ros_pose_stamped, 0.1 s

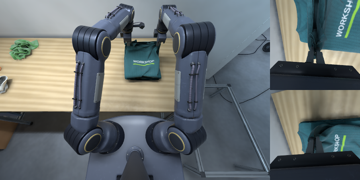R 659 -161 994, 25 0 -97, -97 0 -25, 5. L 660 46 994, 25 0 -97, -97 0 -25, 6. Base. Head 0 63. Camera 37 0 1492, 45 0 -89, 0 -100 0
right_pose: {position: {x: 0.6594, y: -0.1612, z: 0.9936}, orientation: {x: -0.702, y: 0.701, z: -0.088, w: 0.087}}
right_gripper: {position: 0.0051}
left_pose: {position: {x: 0.6599, y: 0.0463, z: 0.9941}, orientation: {x: -0.701, y: 0.702, z: -0.087, w: 0.089}}
left_gripper: {position: 0.0063}
base: {forward: 0.0000, left: 0.0000, turn_left: 0.000}
head: {pan: 0.001, tilt: 1.100}

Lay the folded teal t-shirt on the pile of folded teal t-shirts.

right_pose: {position: {x: 0.6766, y: -0.1619, z: 0.9757}, orientation: {x: -0.701, y: 0.700, z: -0.097, w: 0.096}}
right_gripper: {position: 0.0043}
left_pose: {position: {x: 0.6769, y: 0.0464, z: 0.9750}, orientation: {x: -0.700, y: 0.701, z: -0.096, w: 0.097}}
left_gripper: {position: 0.0041}
base: {forward: 0.0000, left: -0.0003, turn_left: 0.000}
